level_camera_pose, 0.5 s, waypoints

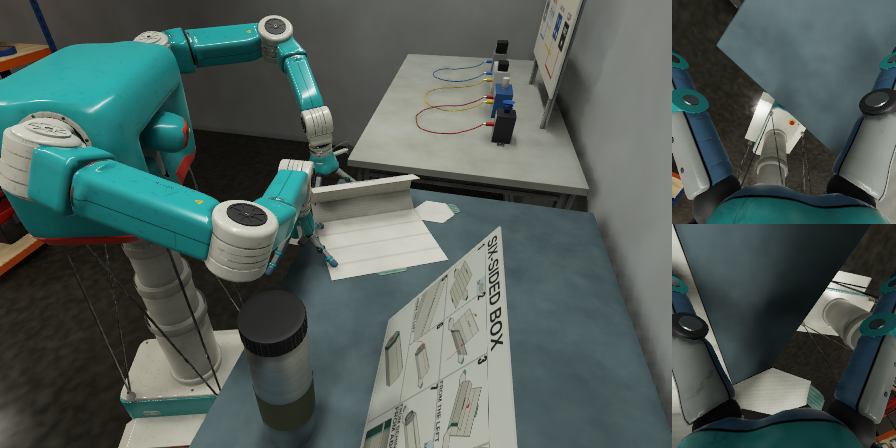R -107 637 723, -7 100 -2, -85 -5 52, 126, tips 0 -105 99, 104 0 100, 0 104 100, -104 0 100. L -39 616 971, 8 100 5, 96 -6 -29, 126, tips 0 105 99, 104 0 100, 0 -104 100, -103 0 102. Base. Camera 1430, -1 60 80, 100 2 0
R473659431493600498415495552126t500500500i500500500m500500500r500500500 L490654493508600505596494471126t500500500i500500500m500500500r500500500 B500500500

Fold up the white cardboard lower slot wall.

R473660431491600497415494552126t500498498i502500498m500502497r497500496 L492650486507600505596494471126i501500499m500499499r493500491
